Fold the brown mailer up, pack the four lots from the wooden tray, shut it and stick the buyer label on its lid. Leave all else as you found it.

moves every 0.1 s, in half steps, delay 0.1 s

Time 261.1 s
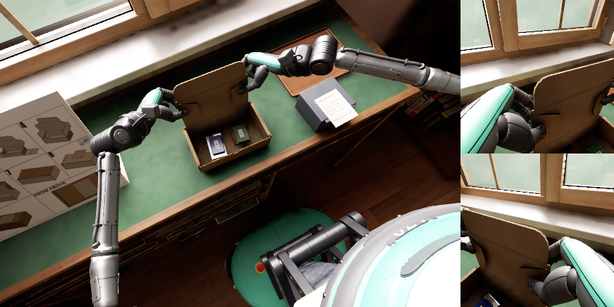C569 R496640353444577470443491582001t516539623i523558624m508553624r490542557l478541551e617604318 L460640337559577523525509404000t516461623i523444624m507449624r490458556l478458551e448606219

Rt498521491i499489496m497487493r500501499 L503498500t498479490i498509496m497511493r500498499
R500498497t498519492 L504498499t498474487i498510495m496512492
Rt499520491 Lt499471485i498512494m496514491r500499500
Rt500524489i498487495m504486492 Lt498475488i499510495m497513492
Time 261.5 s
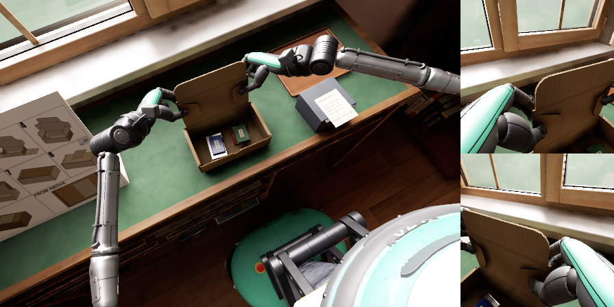C569 R496639353444577470443491582001t515539623i523557624m501552624r490543556l478541551e617604318 L460640337559577523525509404000t517461623i523445623m509449624r490457555l478458551e448606219

Rt500528486i497485493m503485490 Lt498472486i498512495m496515491
Rt498521491i498489495m503488493 Lt497480491i498509496m499513493
R499500498t498514494i499492497m501491495 Lt498486495i499506498m500509495
Rt499505498i500498499m497496498 Lt500495498i500502499m500503498
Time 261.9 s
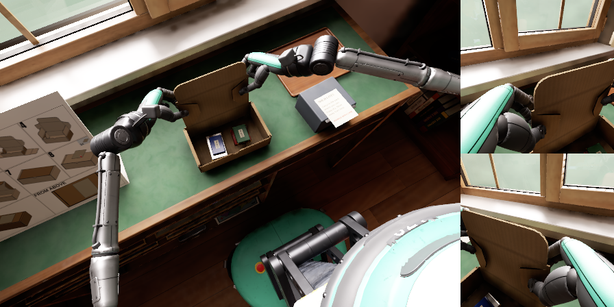C569 R497640353444577470443491582001t516539623i523557624m507553624r490543556l478541551e618604318 L460640337559577523525509404000t515461623i522445624m503449624r490457556l478458551e448606219

Rt499500500i500501500m496500500 Lt501500500i501500500m501500500
Rt499499500i500502500m498501500 Lt501501500i501499500m500499500
Rt500499500i500502500m499502500 Lt500501500i500498500m500498500
Rt500498500i500502500m499502500 Lt500501500i500498500m500498500
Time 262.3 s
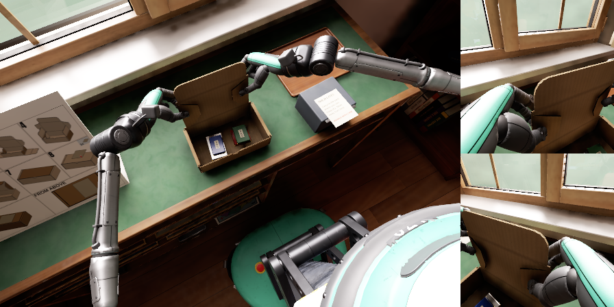C569 R496639353444577470443491582006t515536623i523560624m503554624r490543556l478541551e618604318 L460640337559577523525509404005t515464623i523442624m504446625r490457556l478458551e448606219

Rt500495500i500506500m499508500r500499501l500499501 Lt500504500i500494500m500493500r500501501l500501501
Rt500489500i501511500m500515500r500497503l501498503 Lt500511500i500486501m501484500r500500503
Rt500488501i501512501m502512501r500498506l501498505 Lt500512500i500485501r500501504l500501504
Rt500490501i500505501 Lt501511500i500492500m502492500r500503505l501503505
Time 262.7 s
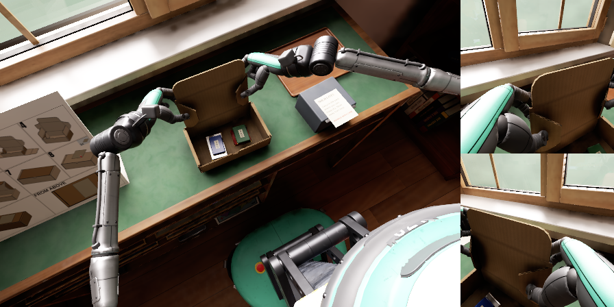C569 R496640353444577470443491582024t515527624i524568624m502566624r490540558l479540553e618604318 L460640337559577523525509404024t515472624i523432625m505435625r490457558l478459552e448606219

Ri500499501m503501501r500500503 Li500501500r500502506l501501506
Rt500497500r500500502l500500502 Lt501503501i500504501
R504500502t500499500i500498500m502500500r500500502 L496500498r500500502l500500503
R526500507500502500500t501501500r500500502l500500502e523488502 L479498491500502500500t500499501i500502500r500500502
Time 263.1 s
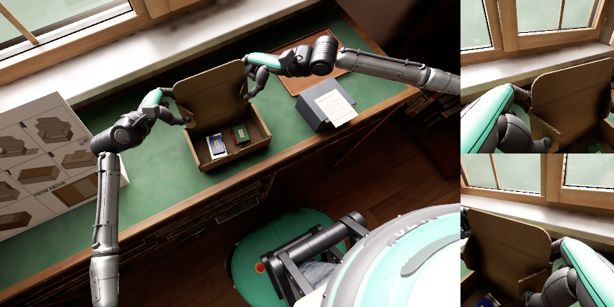C569 R496640353444577470443491582035t514519624i524570626m506569625r490540563l479539557e617604318 L460640337559577523525509404036t515481624i523430626m506430625r490460564l479461558e448606219

R551500514500504500500t501503500r500500502l500500502 L461498481500504500500t500498500
R565498521t500504500r500500502 L448498476t500496500
R565498524t500504500 L447500474t500496500e486486486
R563498525r500500501 L445500475
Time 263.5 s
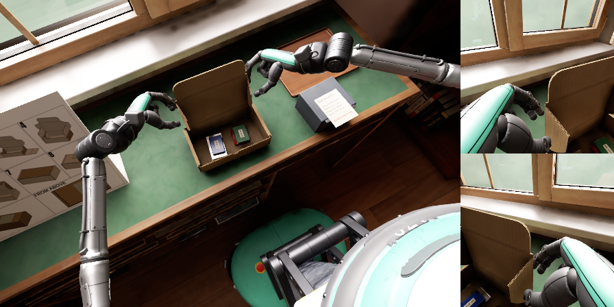C569 R506639356444577471445491583032t515522624i524569626m506569625r490540565l478539559e624601317 L453640333560577522524509403032t515478625i523431625m506430625r490460566l478461559e447605218

R559500524 L450496474500500503500
R542502509497502500500 L475466464495496512500
R524502491497506500500 L503434451489490525500
R513502478496506498500 L523414444487488532500
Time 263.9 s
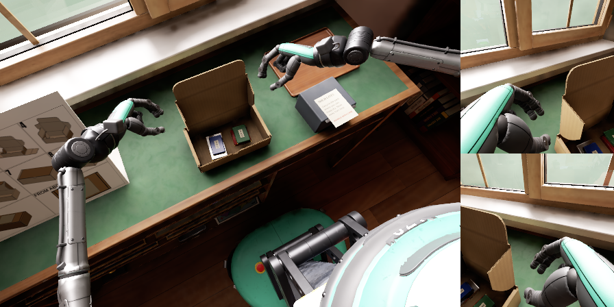C569 R516640359443577471445492583030t515524624i524569626m506569625r490540566l478539559e633597317 L445636327555581521525508404030t515476625i523431625m506430625r490460566l478461559e444601213

R511502475496506498500 L531414450489488533500
R510504478496508498500 L544422484491490533500
R509504479497508500500 L560430522494490534500
R510504481497508500500 L571436547496488532500
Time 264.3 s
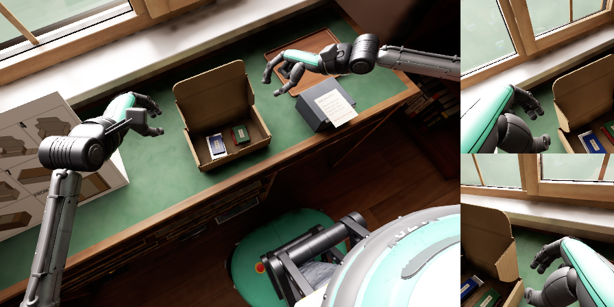C569 R518640355443577472450494586030t515524624i524569626m506569625r490540566l478539559e636597314 L451621320533592519531508405030t515476625i523431625m506430625r490460566l478461559e437589203

R510506481496506498500 L573438553497488534500
R509504479496506498500 L575446555497488531500
R510502478496506498500 L577460555498490528500
R510504478496508498500 L581480560496492524500
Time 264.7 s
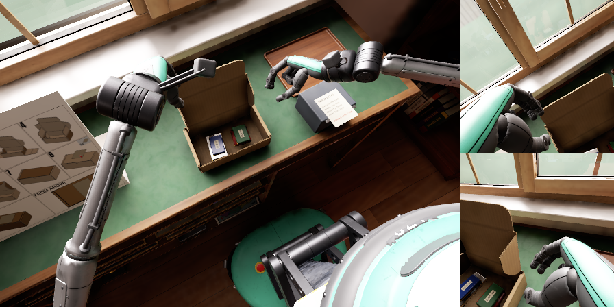C569 R520641351442577473454497589030t515524624i524569626m506569625r490540566l478539559e639598312 L465609331511598518537513408030t515476625i523431625m507430625r490460566l478461559e439593221

R510502478497508500500 L585496564497494521500
R509504479497506500500 L586504566497494518500
R509504479499506498500 L581506563499494517500
R505500488499504498500 L553504539
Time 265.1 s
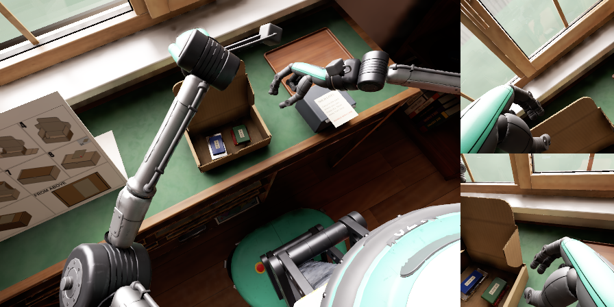C569 R522642347441577474458499591030t515524624i524569626m506569625r490540566l478539559e641599309 L481609344496599516539516409030t515476625i523431625m507430625r490460566l478461559e448596244

R502500493 L523502515
L500500500501500502500
hold
hold
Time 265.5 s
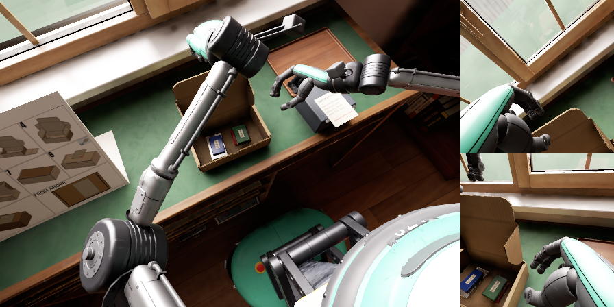C569 R523642345441577474460500591030t515524624i524569626m506569625r490540566l478539559e642600308 L486609347493598516540517410030t515476625i523431625m507430625r490460566l478461559e454597251

Rt500498500i500503500m500501500
Rt499485502i501519500m500511501r500500506l501500502
Rt500463497i500539494m500531498r498508527l501500517
Rt500450486i498545487m498547490r496544547l497519540
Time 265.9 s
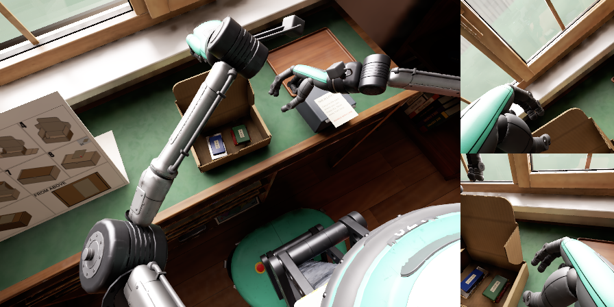C569 R523642345441577474460500591050t515514626i524582626m506577626r491540571l479539561e642600308 L486609347493598516539518410030t515476625i523431625m507430625r490460566l478461559e454597251

Rt500458482i497536484m498542486r492578534l492561537
Rt498476484i498522487m498529485r499573510l490580507
Rt500491492r502546490l493558486
Rr504518491l499525484
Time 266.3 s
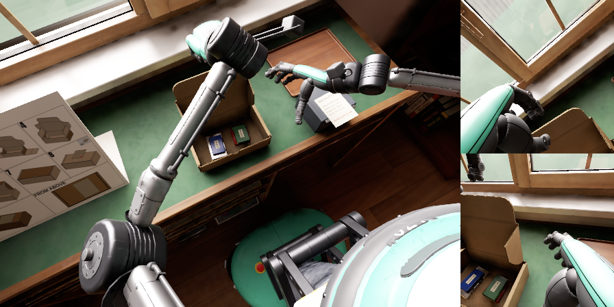C569 R523642345441577474460500591096t514465607i522628608m504628609r485623609l469615593e642600308 L486609347493598516539518410030t515476625i523431625m507430625r490460566l478461559e454597251

Rt501499499m500502499r502508495l501508492
R486516493l501505495
R463546484e466534494
R444570474
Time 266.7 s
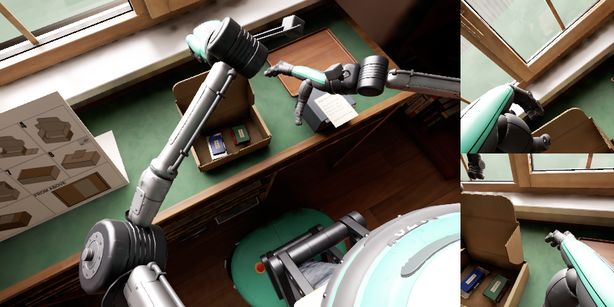C569 R520646344441577474459500591096t515464606i522629607m504630608r487631605l470624585e639603307 L486609347493598516540518410030t515476625i523431625m507430625r490460566l478461559e454597251

R441574474
R449564477l500501499
R462550482
R471538488
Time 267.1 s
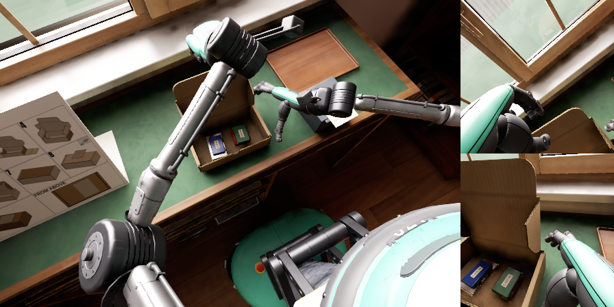C569 R510658340441577474459500591096t515464606i522629607m504630608r487631605l469625583e631611305 L485609347493598516540518410030t515476625i523431625m507430625r490460566l478461559e454597251

R474534488
R481526490
R489518493
hold
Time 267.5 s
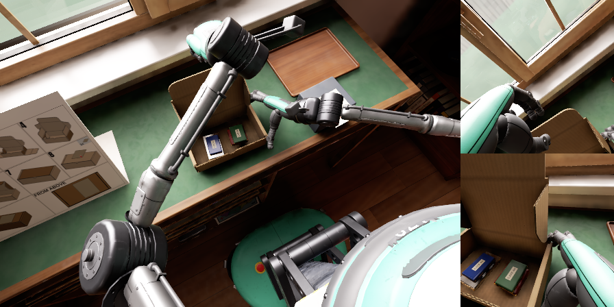C569 R506664338441577474459500591096t515464606i522630607m504630608r487631605l469625583e625615302 L486609347493598516539518410030t515476625i523431625m507430625r490460566l478461559e454596251

hold
Ri499500500
Rm500497502r500497503l501497503
Rm500491507r500491507l502493508
Rm500488510r500488510l502491510
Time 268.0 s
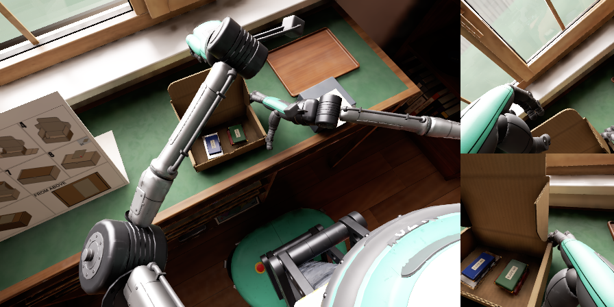C569 R505664338441577474459499591096t515464606i521630606m504628610r487629606l470623586e624615302 L486609347493598516539518410030t515476625i523431625m507430625r490460566l478461559e454597251

Rt500501501i500499501m500497503r500497503l501498503
Rt500505504i500496503m500504496
Rt500506505
Rt500506505i499495504m500500499r500499500l500499500
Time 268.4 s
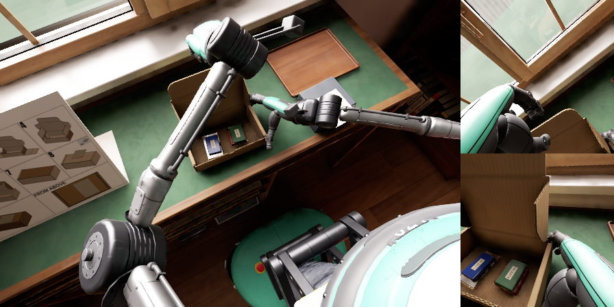C569 R505664338441577474459499591096t515464607i521630607m504624614r487623612l471618591e624615302 L486609347493598516539518410030t515476625i523431625m507430625r490460566l478461559e454597251

Rt500504502
hold
Rt500502501i499495503
hold
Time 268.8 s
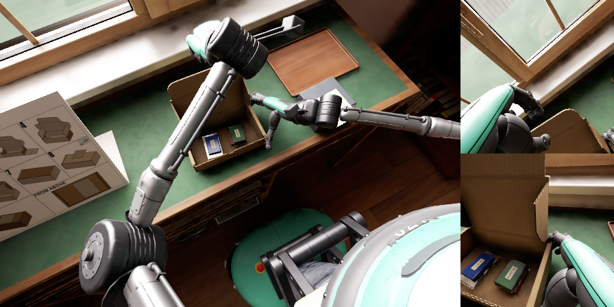C569 R505664338441577475460499591096t515467609i521629608m504624613r487622612l472615594e625615302 L486609347493598516539518410030t515476625i523431625m507430625r490460566l478461559e454597251

hold
L468512511t500495500i500505500m500504501
L444526521500502500500
L449540517t500495500i500505500m500505500
L478548505t500495500i500505500m500506500
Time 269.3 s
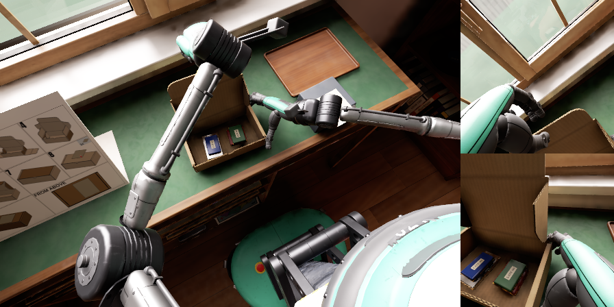C569 R505664338441577475459499591096t515468610i521627609m504624613r487622612l472615594e624615302 L479612350493598516539517409022t515472625i523435625m506434626r490460566l478461559e452596249

L497552497t499495500i500505500m500506500e497512481
L502550496t499495500i500505500m500506500
L502532499t500495500i500505500m500506500
Rt501502501i499496503r500499501 L502514499t500495500i500505500m500506500
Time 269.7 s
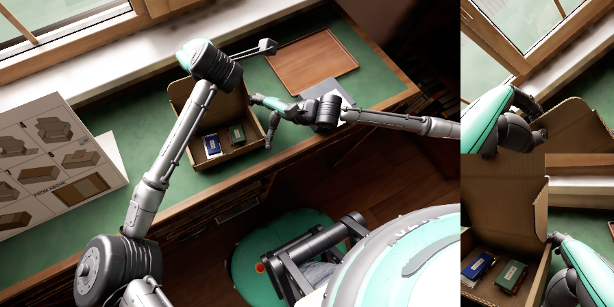C569 R505664338441577475459499591096t515468610i521627609m504624613r487622612l472615594e624615302 L478622350493598516539517409009t515466625i524441626m507441626r490460566l478461559e452599246

Lt500495500i500505500m500506500
Lt500494500i500506500m500505500
Lt500498499i500501499m500502499
Rt501502501 L499500498503500500500t502486494i498506496m499507495r500500499l501500499
